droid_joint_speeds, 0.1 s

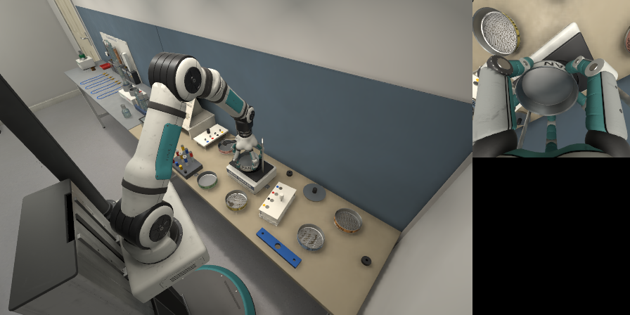R joints -29 36 103 0 41 16, 530 258 950, 0 0 -100, 98 21 0, 98, tips 0 -58 147, 48 -16 146, 31 41 146, -35 50 147, -61 -22 146. Torso joints 751. Base. Camera 139 -397 1696, 33 64 -69, 85 -53 -9

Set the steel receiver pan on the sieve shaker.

[0.00, 0.14, -0.20, 0.00, 0.07, 0.00, 0.48, 0.000, 0.000, 0.000, 0.000, 0.000, 0.000, 0.000, 0.000, 0.000, 0.000, 0.000, 0.000, 0.000, 0.000, 0.000, 0.000, 0.000, 0.000, 0.00]
